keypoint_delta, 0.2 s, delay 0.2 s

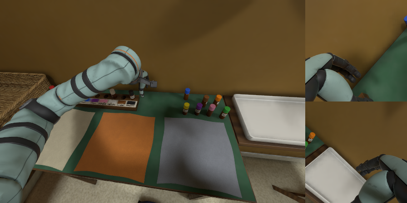R 418 210 128, 0 100 0, 19 0 98, 81, tips 13 -10 103, 18 89 104, 3 90 105. L -53 345 360, 0 100 1, -20 1 -98, 41, tips 13 -12 105, 17 -66 106, 4 -66 105. Base. Head 12 34. Camera 467, -4 76 65, 100 5 0

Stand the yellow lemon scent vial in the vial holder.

R501500500499500500499499500 L593499481497501495503501503t500501499i500500500m500500500 B500500500
